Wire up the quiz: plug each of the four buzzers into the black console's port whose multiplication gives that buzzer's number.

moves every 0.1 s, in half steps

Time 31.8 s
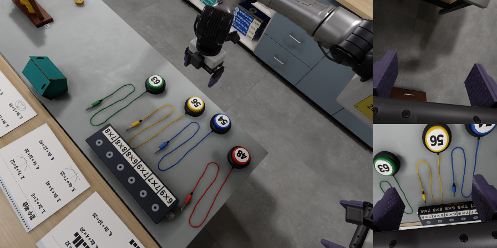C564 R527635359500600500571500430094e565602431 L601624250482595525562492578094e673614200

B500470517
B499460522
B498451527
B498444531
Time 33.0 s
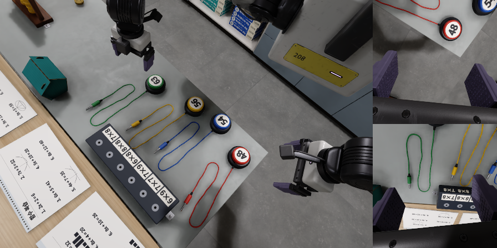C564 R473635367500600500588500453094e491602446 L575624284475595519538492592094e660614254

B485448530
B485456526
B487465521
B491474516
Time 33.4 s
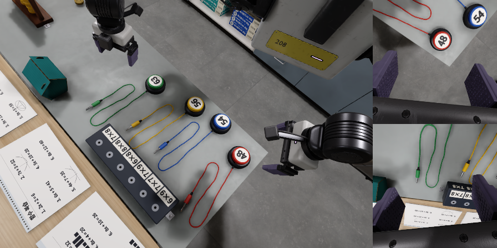C564 R462635370500600500591500459094e473602449 L570624294474595517531492595094e655614271

B494483511
hold
hold
hold
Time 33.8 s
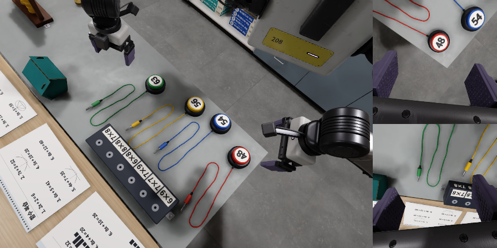C564 R460635370500600500592500460094e468602450 L569624295474595517530492595094e655614275

hold
hold
hold
hold
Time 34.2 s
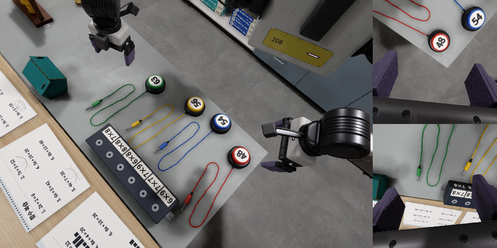C564 R460635369500600500592500460094e469602450 L569624295474595517530492595094e655614275

R504500496492498498460 L514500495
R510500492480494493460 L533500485
R523500487463490486460 L563500473
R533498479445486482460 L590500462
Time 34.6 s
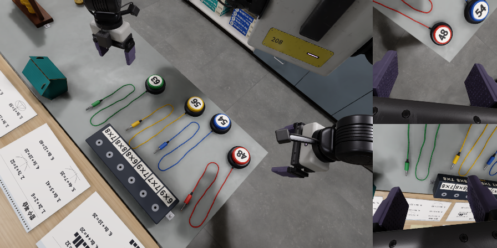C564 R463635367507598481593487466078e471607453 L578623291474595516530492595094e662614275

R541496472433482479465 L608500453
R546494466429480479500 L612500451
R550492458427476481500 L598500456
R552490448427472483500e539578514 L580500465
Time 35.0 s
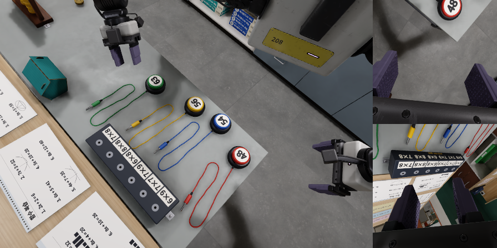C564 R473633359527574438593463495048e480625462 L600623281473595516530492595094e684615277

R555488436432466489500 L553500476
R553488426438462497500 L531500485
R554490418447458512500 L512500493
R552494416459454524500
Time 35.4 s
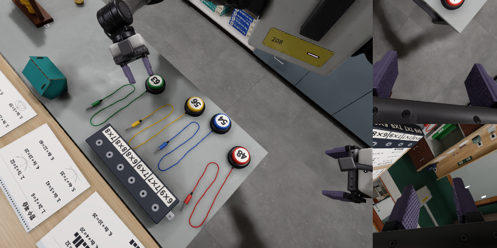C564 R485631344546546424589471536048e481635457 L606624279474595517530492595094e692614279

R547498422468452541500 L500500500
R539504432476454551500
R535510443481456561500
R526516453483460567500
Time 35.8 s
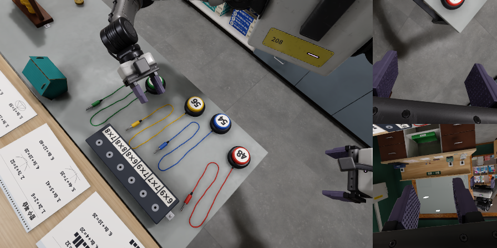C564 R493632330552552432575511566048e472629442 L606624279474595517530492595094e692614279

R520518463487462569500
R515520469493464572500
R511518472497466574500
R509518474499468574500
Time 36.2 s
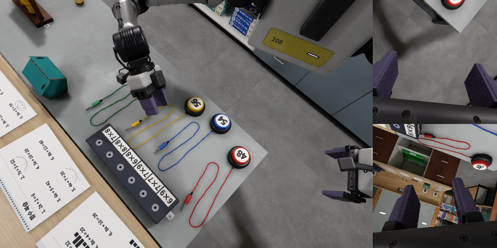C564 R496636323536572441540546580048e468627429 L606624279474595516530492595094e692614279

R507516476503470574500
R505516478507472574500
R503514478507476576500
R501514480507478576500
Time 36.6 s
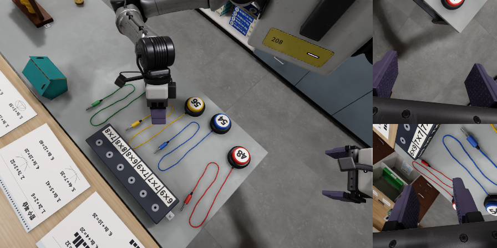C564 R498639318503585448495552585048e467629415 L606624279474595516530492595094e692614279

R501512482507480574500
R499510484505480574500
R499508486505478574500
R501506488505478574500
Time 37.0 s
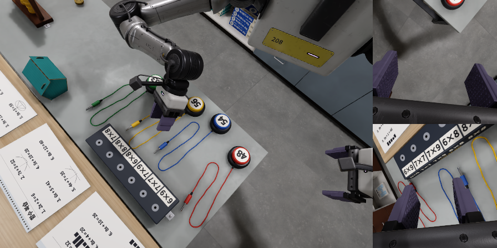C564 R497641315466579449457535583048e468630404 L606624279474595517530492595094e692614279

R501506488503480572500
R500504490501482570500
R500502492501484560500
R500502494502486548500
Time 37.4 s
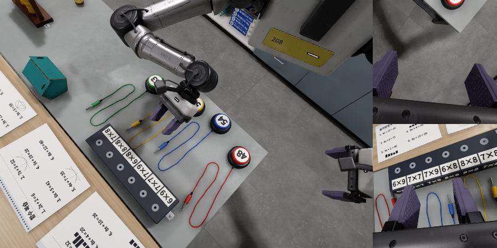C564 R498642313441558444436508576048e469631397 L606624279474595517530492595094e692614279

R500502496501490532500
R500500498499494518500
R500498498500496508500
hold
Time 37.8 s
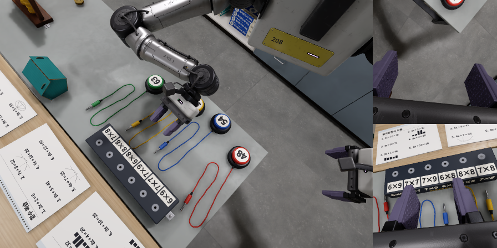C564 R498642313436550441432500574048e470631397 L606624279474595517530492595094e692614279

R500500500
hold
R500502500500502500480
R502514500
R504530502
R506554504
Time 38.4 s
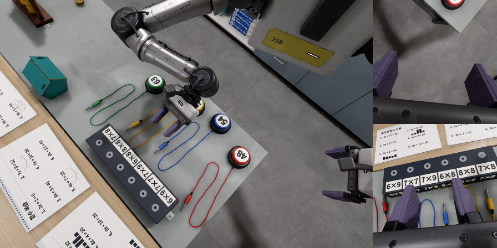C564 R498645313436550442433500574042e470633397 L606624279474595517530492595094e692614279

R508576506502502498500
R510590506
R510592508502504498500
R508594508502504496500
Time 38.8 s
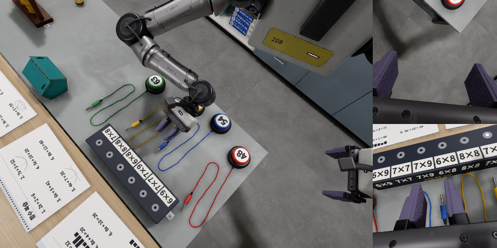C564 R500662314435551443434500575028e473640400 L606624279474595517530492595094e692614279

R508594508502506496500
R508590506502504496500
R508580506502504498500
R506566504502504498500
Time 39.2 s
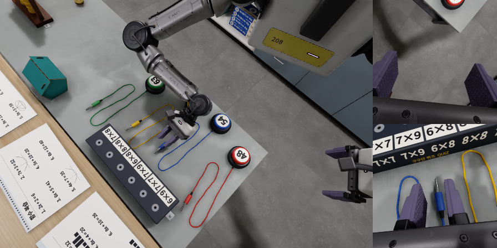C564 R501681316435553446437500577028e477647401 L606624279474595517530492595094e692614279

R506552504
R502534502
R502522502
hold
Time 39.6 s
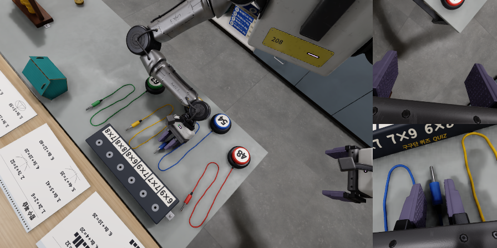C564 R502689316434554447437500578028e479651401 L606624279474595517530492595094e692614279

hold
R500500500500500500472
hold
hold
hold
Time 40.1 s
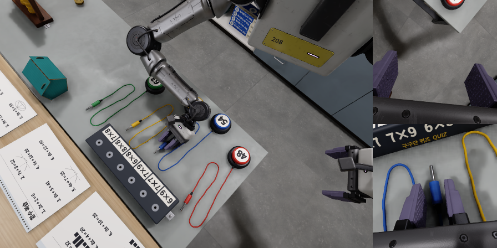C564 R502690316434554447437500578025e479651401 L606624279474595517530492595094e692614279

hold
hold
hold
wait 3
R502484500
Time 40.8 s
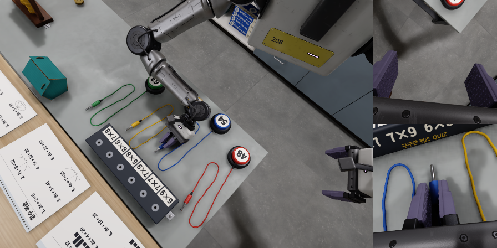C564 R502690316434554447437500578013e479651401 L606624279474595517530492595094e692614279

R504462502
R506428504
R510402502500502496500
R506392490503512476500
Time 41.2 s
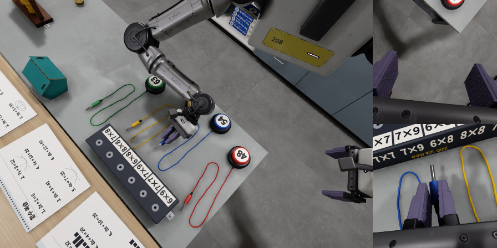C564 R504676317435555448438501578013e477647400 L606624279474595517530492595094e692614279

R503400474508522456500
R498418454510528444500
R495442440511530438500
R491464432511532436500
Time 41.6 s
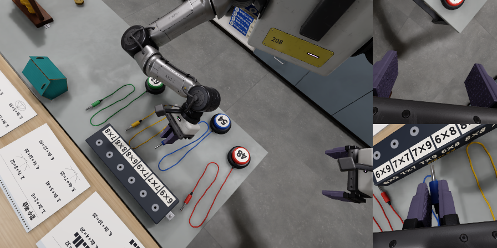C564 R503659309451579463456515589013e478643389 L606624279474595516530492595094e692614279

R491478428509532436500e519490435
R491488428509532436500e507470442
R489492427509532436500e504466446
R487492427511532434500e516480445
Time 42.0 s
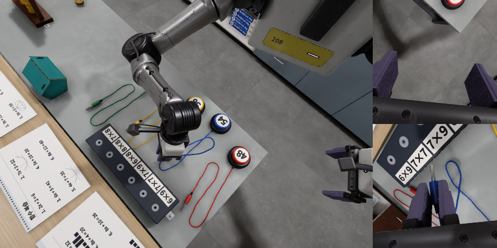C564 R501656294486596477487522597013e480639376 L606624279474595516530492595094e692614279

R489492425511532434500
R490492419509532436500
R488498417509530438500
R486508415508528444500
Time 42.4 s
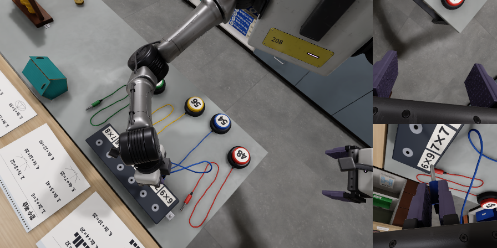C564 R499654277527595483518513598013e488637362 L606624279474595516530492595094e692614279

R486522417508526448500
R489544433506520462500
R492562456503514478500
R495560480
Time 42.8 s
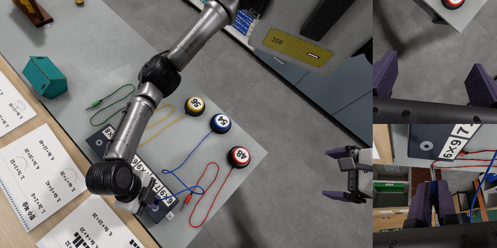C564 R497662263551584481534500594013e497633349 L606623279474595516530492595094e692614279

R494544494500502500500
R496522498
R498510500
hold
